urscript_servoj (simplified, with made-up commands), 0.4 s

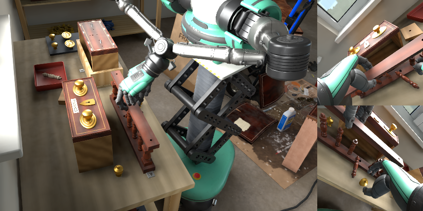R joints 107 16 -115 124 53 -87 126, 381 14 62, 0 1 -100, 98 -19 0, 45, tips 15 17 125, 24 77 126, 6 77 126, -10 40 66, -21 39 60. L joints 123 56 -119 126 61 -58 69, 482 138 148, 0 1 -100, -98 19 0, 29, tips 15 -24 124, 24 -68 125, 7 -68 126, -10 -43 56, -22 -42 51. Torso joints 236. Camera 838 775 773, -45 -61 -65, -83 55 6
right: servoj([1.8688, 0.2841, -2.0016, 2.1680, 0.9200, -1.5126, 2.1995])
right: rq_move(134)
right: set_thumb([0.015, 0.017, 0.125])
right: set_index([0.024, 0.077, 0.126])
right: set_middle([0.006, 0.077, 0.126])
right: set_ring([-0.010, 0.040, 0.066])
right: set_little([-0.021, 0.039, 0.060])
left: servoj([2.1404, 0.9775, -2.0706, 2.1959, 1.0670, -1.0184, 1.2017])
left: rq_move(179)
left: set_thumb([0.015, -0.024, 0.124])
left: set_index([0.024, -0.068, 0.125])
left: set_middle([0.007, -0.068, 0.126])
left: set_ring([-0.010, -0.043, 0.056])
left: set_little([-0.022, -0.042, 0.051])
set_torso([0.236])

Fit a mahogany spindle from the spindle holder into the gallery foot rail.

right: servoj([1.9325, 0.3216, -1.9687, 2.2010, 0.9449, -1.4610, 2.0343])
right: rq_move(165)
right: set_thumb([0.015, 0.023, 0.125])
right: set_index([0.024, 0.071, 0.126])
right: set_middle([0.006, 0.071, 0.126])
right: set_ring([-0.010, 0.041, 0.065])
left: servoj([2.2141, 1.1913, -2.1462, 2.1546, 1.1360, -0.9469, 0.9335])
left: rq_move(219)
left: set_thumb([0.016, -0.045, 0.118])
left: set_index([0.022, -0.058, 0.123])
left: set_middle([0.006, -0.058, 0.121])
set_torso([0.234])
